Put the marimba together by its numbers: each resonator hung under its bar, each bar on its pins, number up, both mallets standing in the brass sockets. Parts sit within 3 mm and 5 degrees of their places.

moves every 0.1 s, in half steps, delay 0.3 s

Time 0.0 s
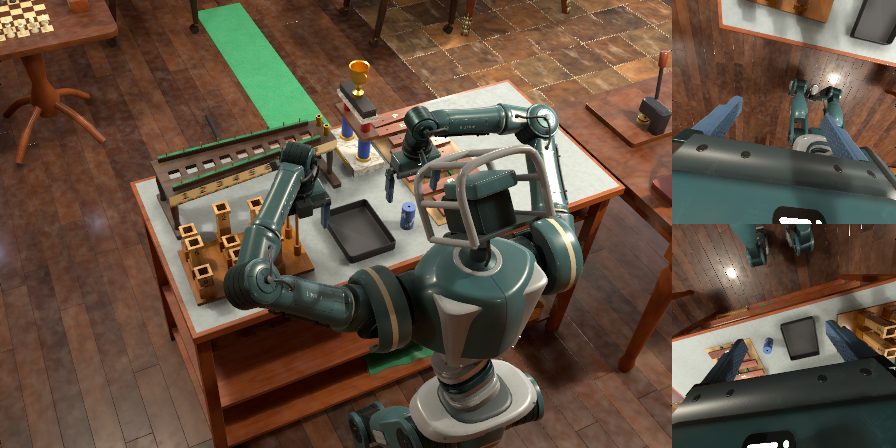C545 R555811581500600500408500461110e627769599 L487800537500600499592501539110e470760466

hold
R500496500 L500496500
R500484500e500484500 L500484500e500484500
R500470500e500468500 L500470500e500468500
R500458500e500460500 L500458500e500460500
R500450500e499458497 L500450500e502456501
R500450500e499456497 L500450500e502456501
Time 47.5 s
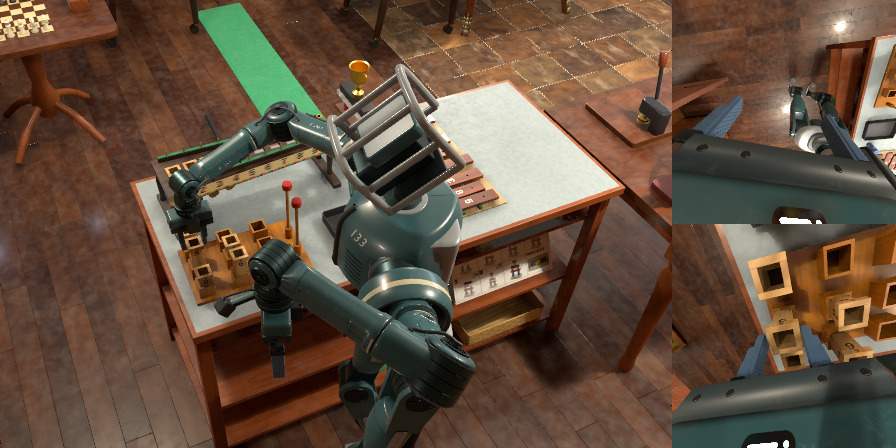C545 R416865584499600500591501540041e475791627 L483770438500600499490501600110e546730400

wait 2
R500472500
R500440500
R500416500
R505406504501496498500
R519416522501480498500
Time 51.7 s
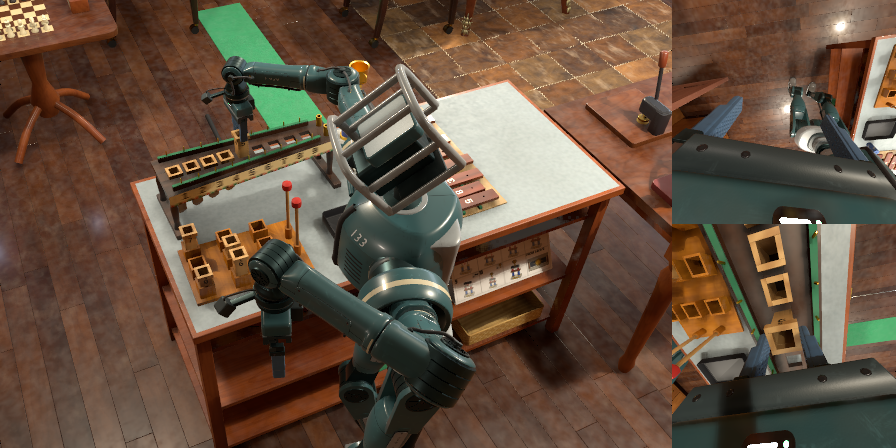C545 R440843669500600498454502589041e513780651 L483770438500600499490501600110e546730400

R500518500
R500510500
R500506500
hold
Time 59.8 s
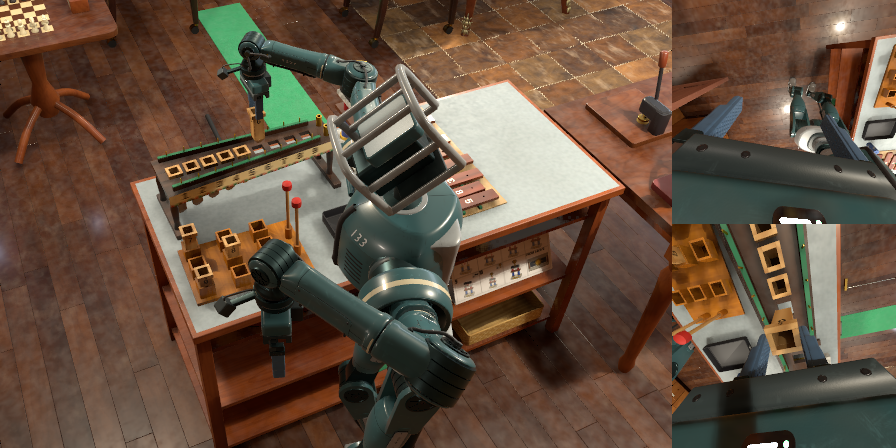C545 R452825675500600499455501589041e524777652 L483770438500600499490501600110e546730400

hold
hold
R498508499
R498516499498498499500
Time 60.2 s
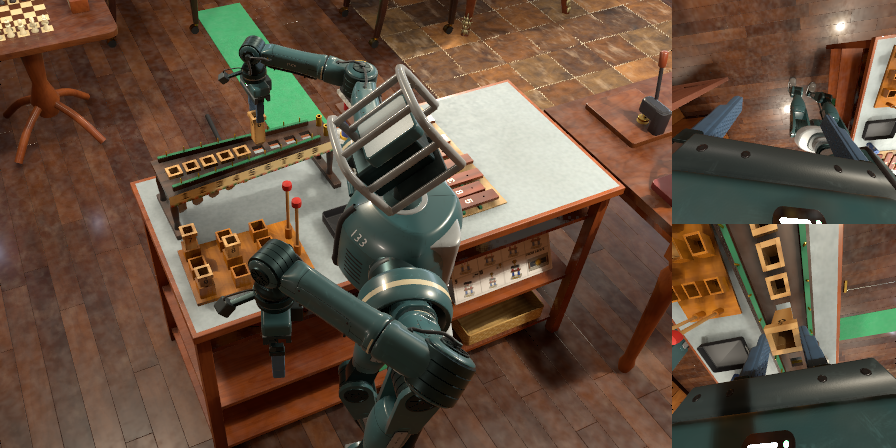C545 R452825675500600500455500589041e524777652 L483770438500600499490501600110e546730400

R498524499
R498530499
R500536500
R500542500
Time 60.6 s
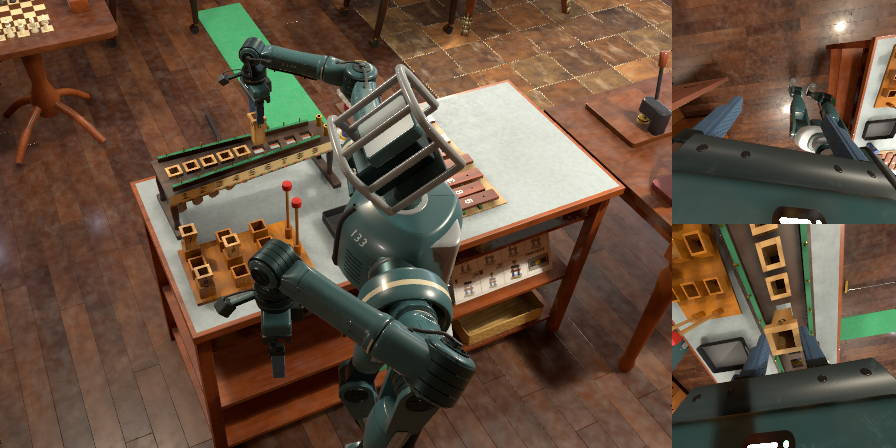C545 R452828675500600499454501589041e524777652 L483770438500600499490501600110e546730400

R500550500
R500560500
R500564500
R498562499
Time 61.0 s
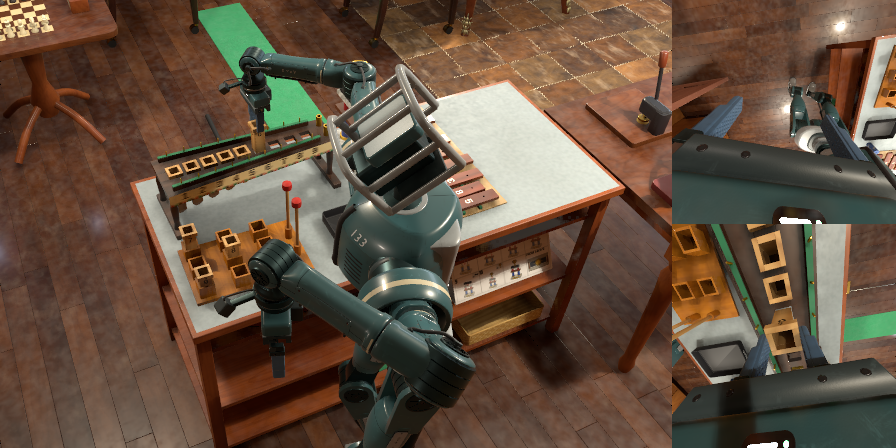C545 R452838674500600499454501589041e524777652 L483770438500600499490501600110e546730400

R499548502
R500532500
R500518500
R500510500
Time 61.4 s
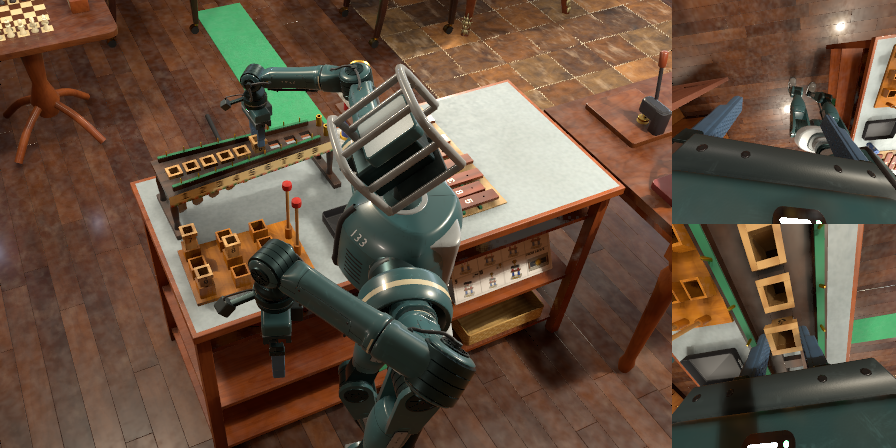C545 R452850674500600498454502589041e521779652 L483770438500600499490501600110e546730400

R500506500
R500502500
hold
hold
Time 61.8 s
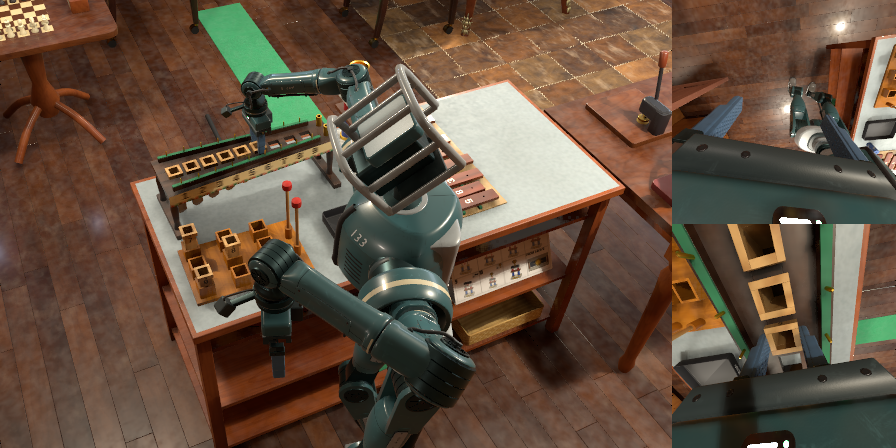C545 R452854674500600499454501589041e521779652 L483770438500600499490501600110e546730400

R500500500500500500510
R500500500500500500509
hold
hold
R500486500
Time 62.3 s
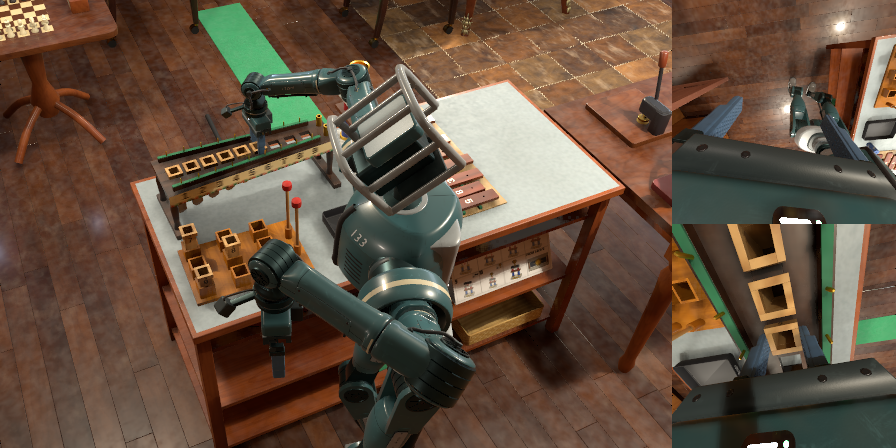C545 R452854674500600499454501589050e521779652 L483770438500600499490501600110e546730400

R500458500
R494438493500510500506
R479432481500526500500
R455442466500540500500
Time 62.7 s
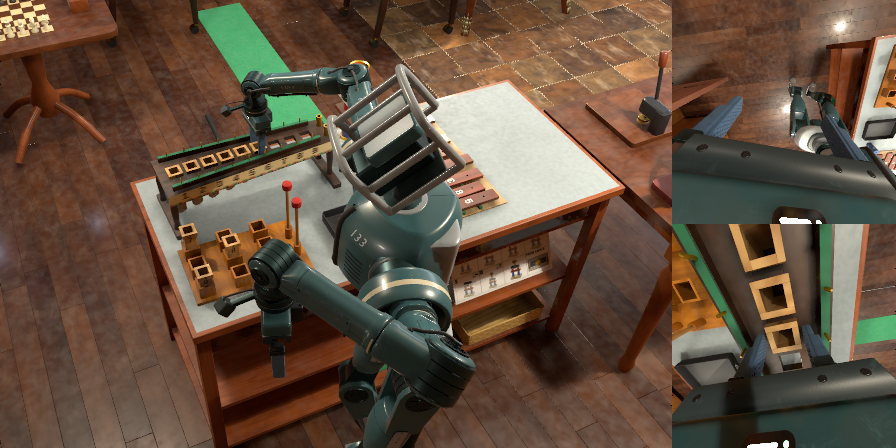C545 R452850675500600499454501589050e522778652 L482770438500600499490501600110e546730400

R429462445500548500500
R414480433501552498500
R409492429501554498500
R416502423500556500500e422510475
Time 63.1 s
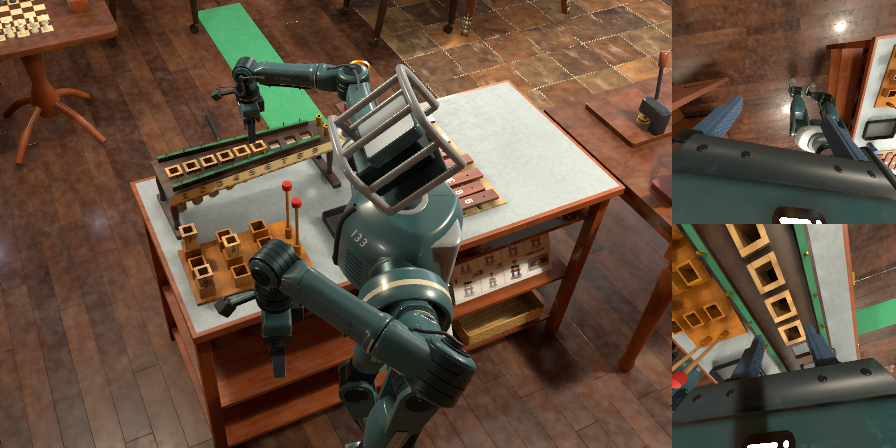C545 R442838667499600499480501598056e516779651 L483770438500600499490501600110e546730400

R423510415500556500500
R432516410502556501500
R443524401502556501500
R456528396500556500500
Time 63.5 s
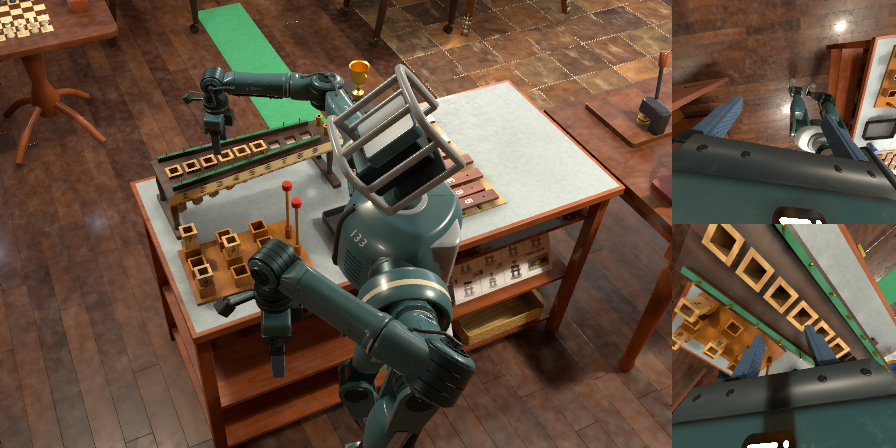C545 R421838647500600499528501596056e499782646 L483770438500600499490501600110e546730400

R469534396500556500500
R478538395500556500500
R483540393500556500500
R487544399500554500500
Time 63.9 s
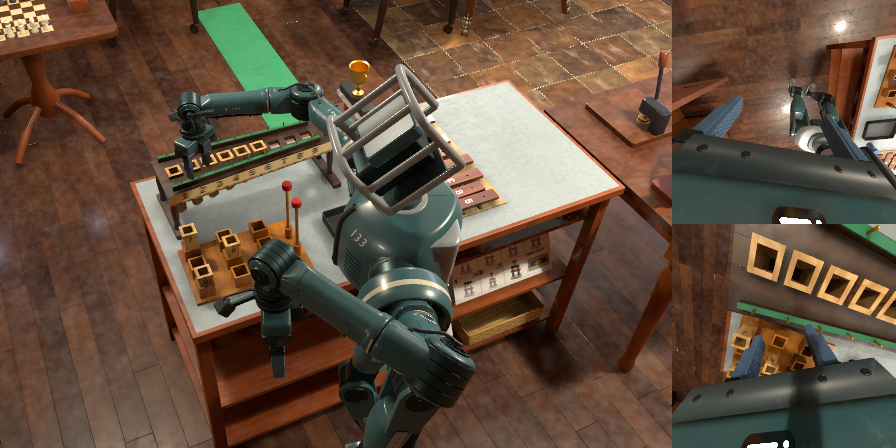C545 R413844627500600500561500579056e488786639 L483770438500600499490501600110e546730400

R487550410500550500500
R492550437500538500500
R496544471500520500500
R498530493499508502500
